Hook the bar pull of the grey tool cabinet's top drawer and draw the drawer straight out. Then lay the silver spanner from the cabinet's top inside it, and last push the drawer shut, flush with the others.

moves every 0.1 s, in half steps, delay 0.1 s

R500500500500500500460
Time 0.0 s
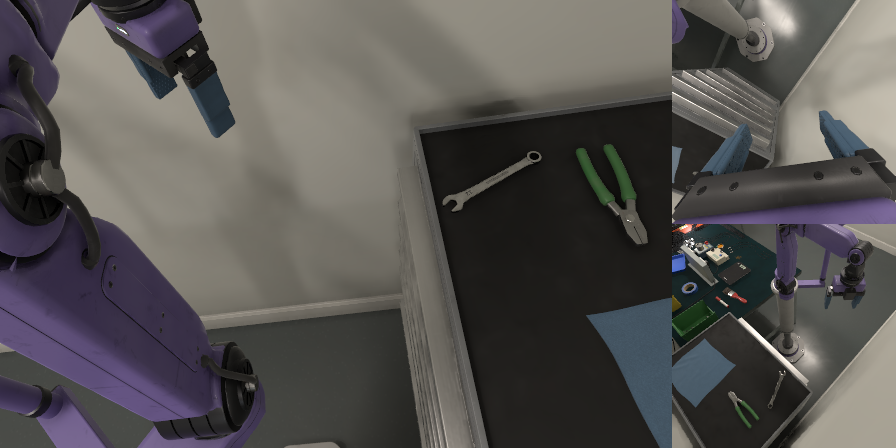C558 R448589346500600500424500565094e455534278

R504506497499500497460
R511514492496498489460
R522528484494494481500
R531540480492492476500
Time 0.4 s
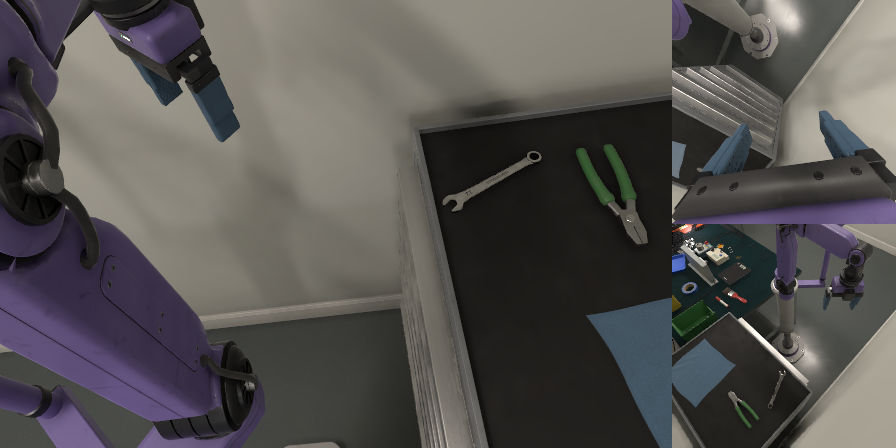C558 R450592344508600497423508563064e454534278

R535546475490492470488
R538548474489490468500
R538548474490490466500
R539546473490490466500
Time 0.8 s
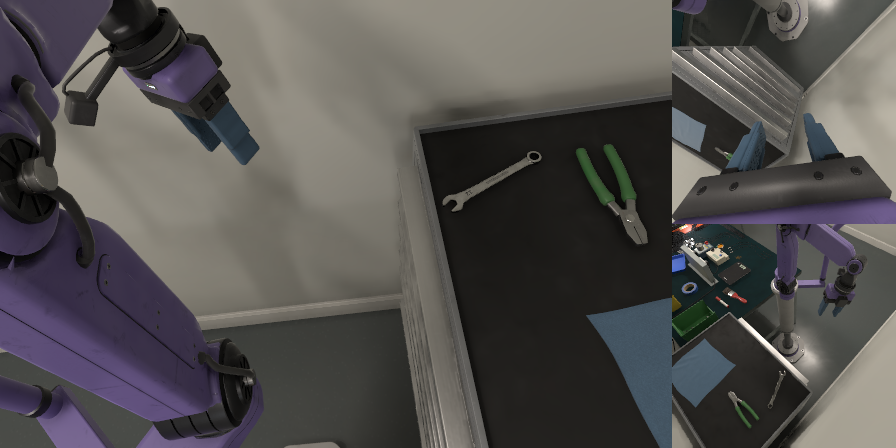C558 R458603338531595491423531556054e454534278

R539546473489492468500
R538546474489492468500
R538546474490490466500
R537546476490490466500
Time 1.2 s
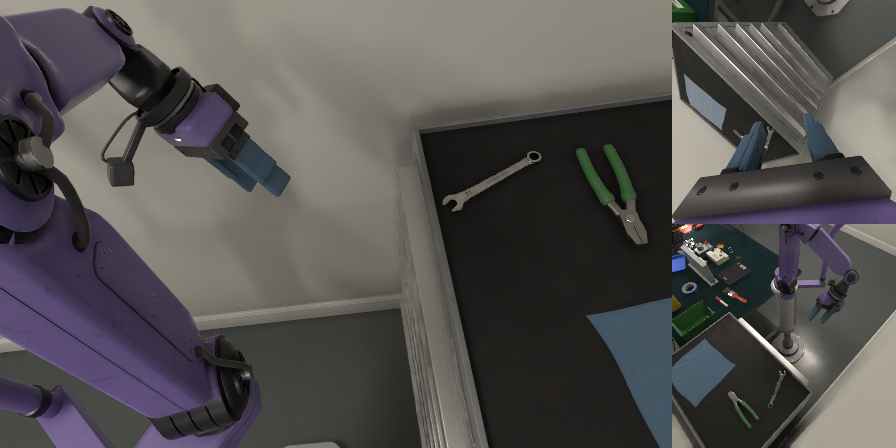C558 R467613332555583488430554548054e452534282

R535546475489492468500
R536544473489492468500
R536544473489490468500
R535544475489490468500
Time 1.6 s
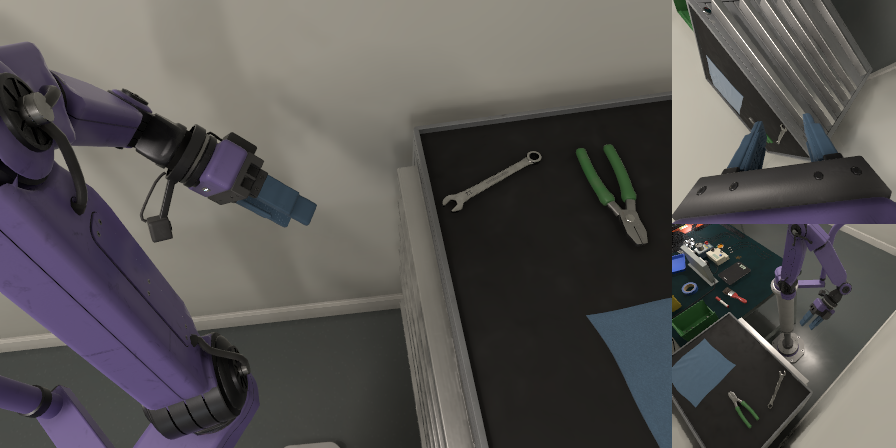C558 R475623327575565486444573538052e447536291

R534544477489490468500
R534544477489490468500e470538577
R534542477489492468500e471552575
R534542477489492468500e470566572
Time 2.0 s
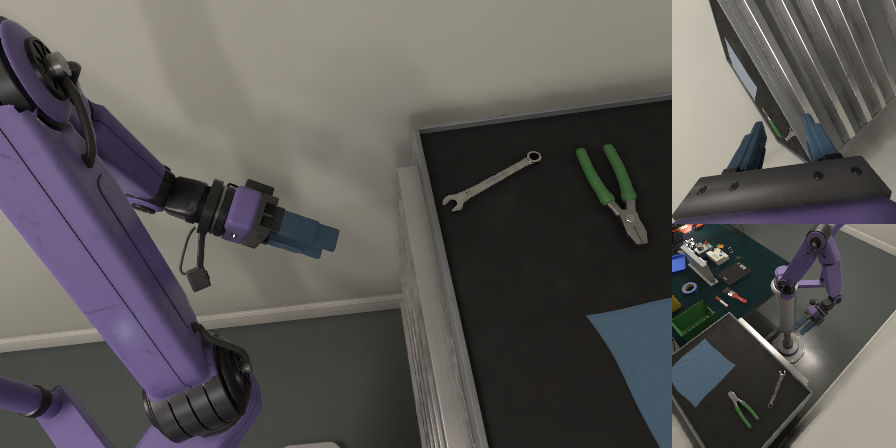C558 R483633321590542488462588528052e440545308

R532542476489492468500e467580569
R532542476489492468500e464590567
R532544476489490468500e464602567
R532544476489490468500
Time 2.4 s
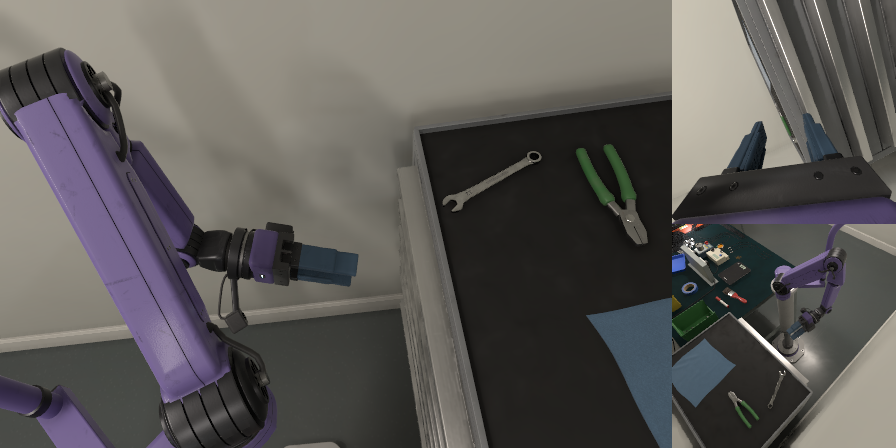C558 R490642316598517492485597518052e433565324

R530542477489490468500
R530542477489492470500
R529544479489492470500
R529544479489492468500
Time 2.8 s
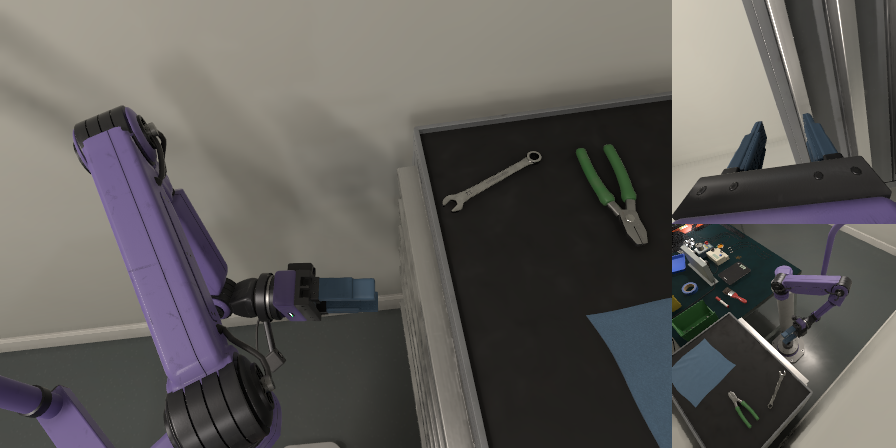C558 R497652311600492498508599509052e430593334

R529542479491490469500
R527540478490492470500
R522532482492494476500
R515522488495494484500
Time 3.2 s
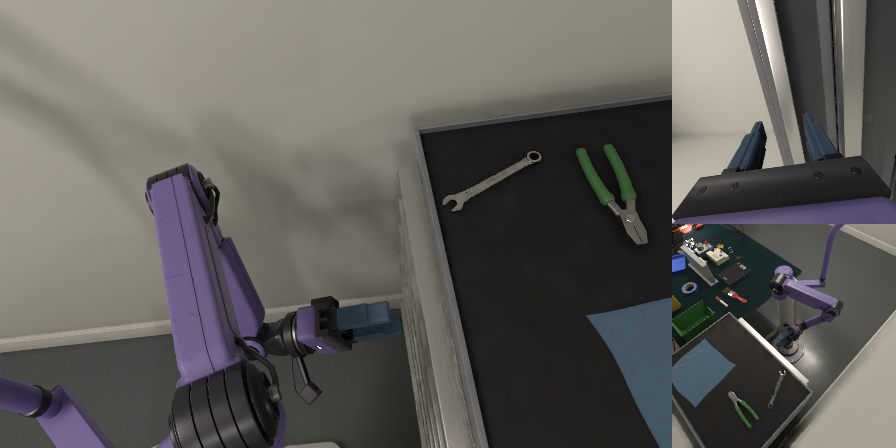C558 R502660307595469506531595504052e436619335

R507514495496496491500
R503506499
hold
hold
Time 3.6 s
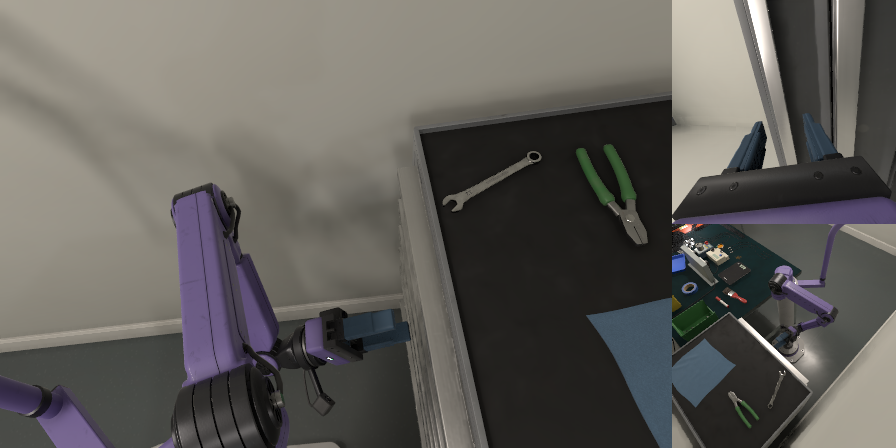C558 R503662306594466508534594503052e439624334

hold
R513494500500500500495
R529488501
R542482501
R548480502
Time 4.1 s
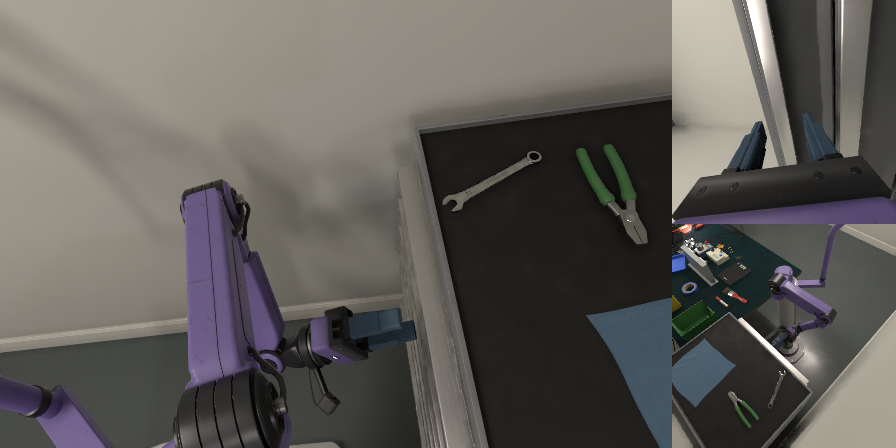C558 R508660306594466508534594503052e448621335

R543484504
R530488502
R515492501
R504498500
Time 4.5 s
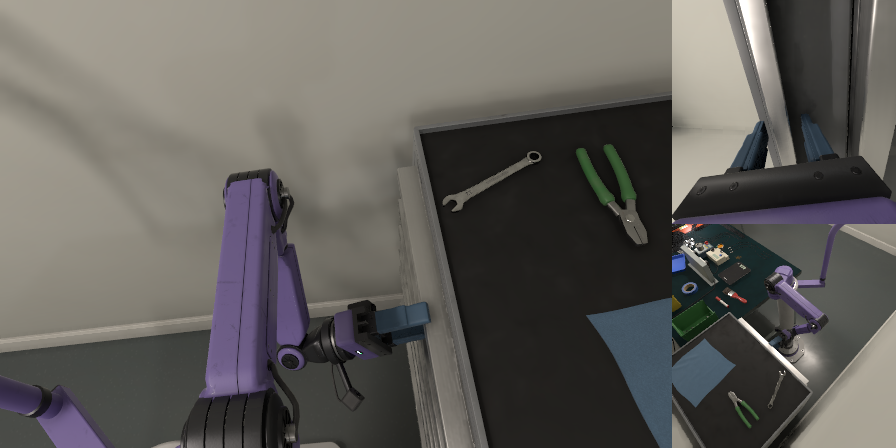C558 R516657306594466508534594503047e460617334

hold
R500500500500500500460
R500500500500500500460
R500500500500500500460
hold
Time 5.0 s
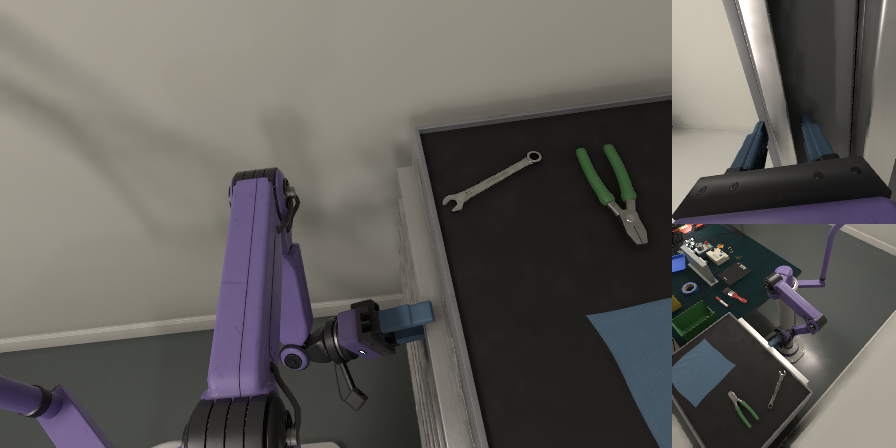C558 R516657307594466508534594503047e460617334

R500500500500500500461
hold
hold
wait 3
R485502499
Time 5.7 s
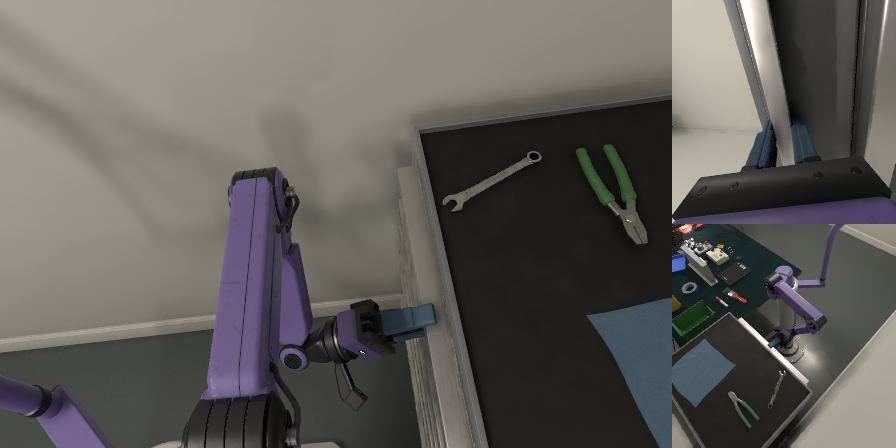C558 R516656307594466508534594503024e460617334

R466502496
R440502494
R420502493
R410502492
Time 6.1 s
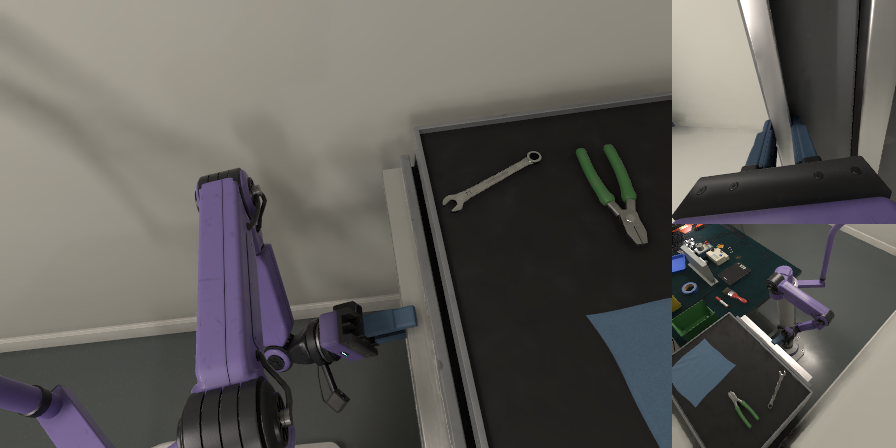C558 R505656306594466508534594503024e440618335

R405502492
R401502492
R399502491
R401502492
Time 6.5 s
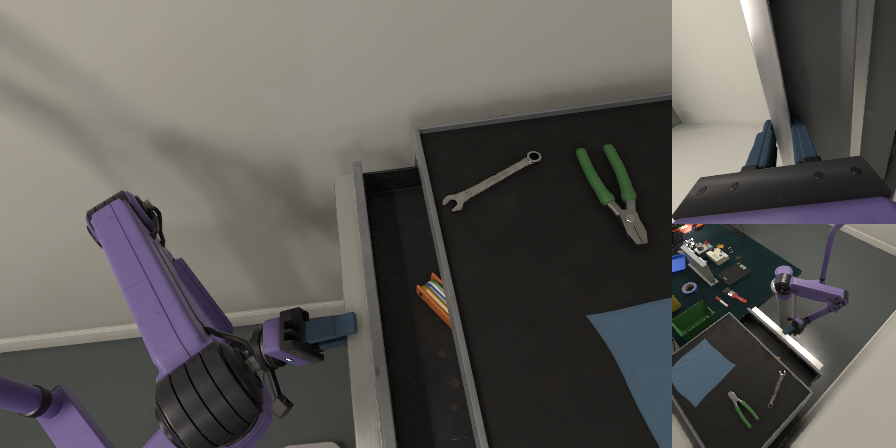C558 R484656304594466508534594503024e406619325

R403502491
R410502492
R420502493
R440502494
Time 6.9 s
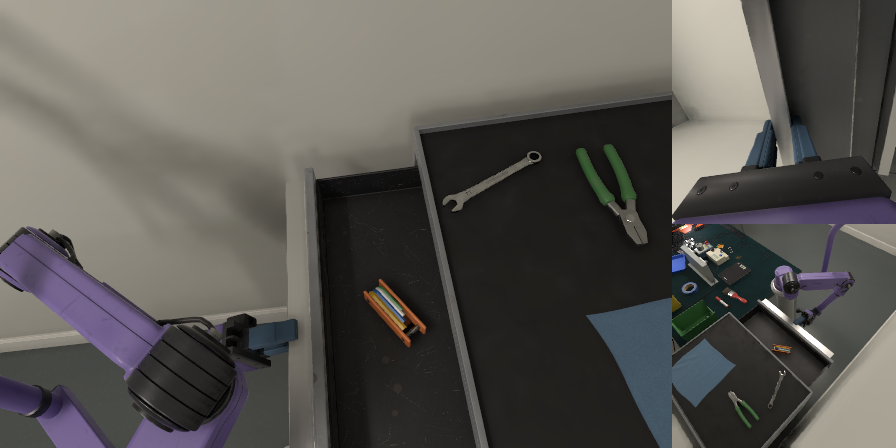C558 R464656302594465508535594503024e385615312

R459502497
R479502498
hold
hold
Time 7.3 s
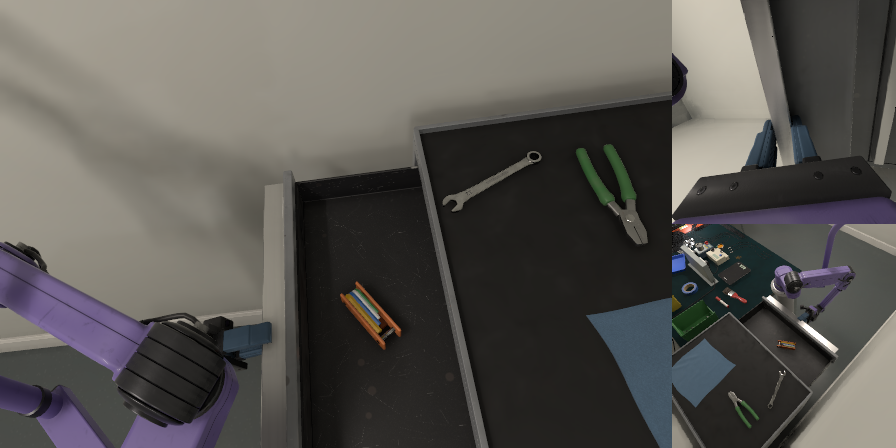C558 R459656302593465508535594503024e382614309

R498502499499498502523
hold
R498502499500500500500
hold
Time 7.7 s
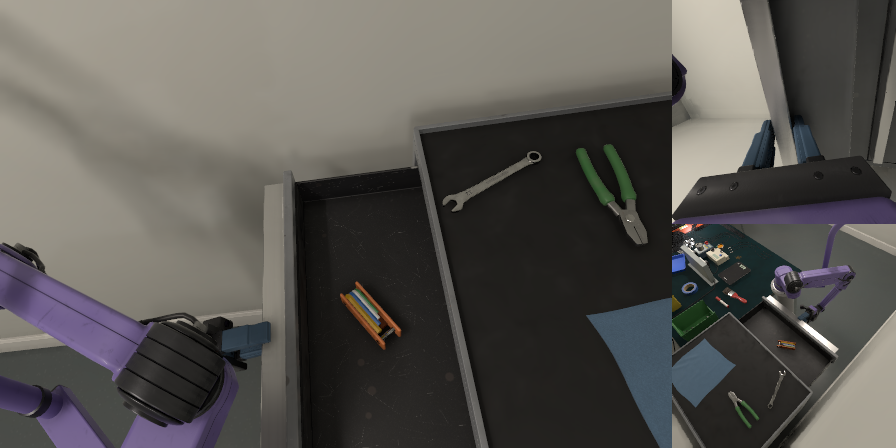C558 R459657302594466508534594503047e381614309

hold
hold
R480502499500500504500
R461504498500500509500
R453498499499498515500
